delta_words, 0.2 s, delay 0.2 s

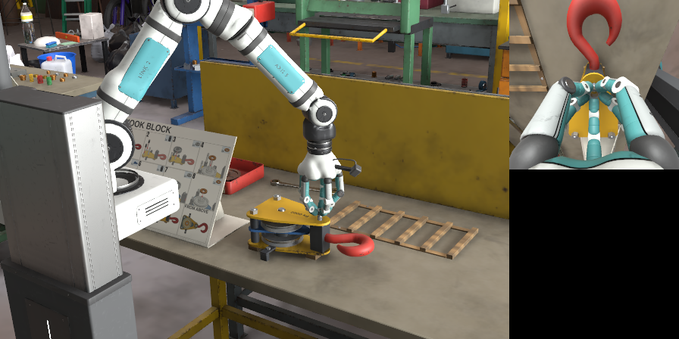R 133 702 1568, 0 100 0, -100 0 -1, 16, tips 0 -16 146, 16 -6 146, 10 13 146, -9 12 146, -15 -5 146. Base. Camera 833, -1 35 94, 100 4 0

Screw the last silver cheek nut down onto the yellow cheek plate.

R right 1 down 2 near 1 tipaway 0 close 15t500508496i491505495m495489494r505494496l506502497 B500500500
